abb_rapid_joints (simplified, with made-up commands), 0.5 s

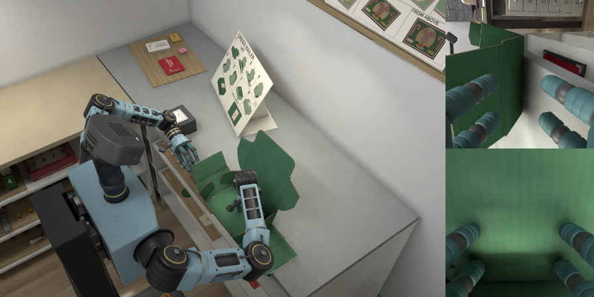R joints 59 17 -74 84 -124 90 153, 488 -32 19, 8 0 -100, 1 100 0, 64, tips 18 -40 131, 19 40 131, -19 40 131, -19 -40 131. L joints 72 70 -108 80 -13 70 58, 425 267 63, -1 -93 -37, 0 37 -93, 34, tips 18 25 131, 19 -25 131, -19 -25 131, -19 25 131. Torso joints 681. Base. Camera -97 -772 1394, 37 57 -73, 83 -56 -2
T_ROB_R: MoveAbsJ [59.4,17.2,-74.0,84.4,-123.8,90.4,152.7], v10, fine, tool0;
T_ROB_R: g_MoveTo 63.6;
T_ROB_R: Set_thumb [18.5,-39.9,131.2];
T_ROB_R: Set_index [18.6,39.9,131.0];
T_ROB_R: Set_middle [-18.6,40.0,131.1];
T_ROB_R: Set_ring [-18.6,-40.3,131.1];
T_ROB_L: MoveAbsJ [71.7,70.5,-108.2,79.6,-12.8,69.9,58.4], v10, fine, tool0;
T_ROB_L: g_MoveTo 33.6;
T_ROB_L: Set_thumb [18.3,24.9,130.9];
T_ROB_L: Set_index [18.6,-25.0,130.6];
T_ROB_L: Set_middle [-18.6,-25.0,130.8];
T_ROB_L: Set_ring [-18.6,25.1,130.8];
Set_torso [681.4];
Set_base [0.0,0.0,0.0];

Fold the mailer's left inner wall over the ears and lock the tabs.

T_ROB_R: MoveAbsJ [58.8,17.5,-74.4,84.4,-124.5,89.4,152.7], v10, fine, tool0;
T_ROB_R: g_MoveTo 73.1;
T_ROB_R: Set_thumb [18.8,-42.7,131.0];
T_ROB_R: Set_index [18.6,46.7,131.3];
T_ROB_R: Set_ring [-18.6,-40.0,131.1];
T_ROB_L: MoveAbsJ [73.2,70.5,-107.5,88.4,-14.6,61.8,63.1], v80, fine, tool0;
T_ROB_L: g_MoveTo 34.0;
T_ROB_L: Set_thumb [18.3,25.1,130.9];
T_ROB_L: Set_index [18.6,-25.3,130.4];
T_ROB_L: Set_middle [-18.6,-25.3,130.6];
T_ROB_L: Set_ring [-18.6,25.6,130.9];
Set_base [-0.1,-0.1,0.0];
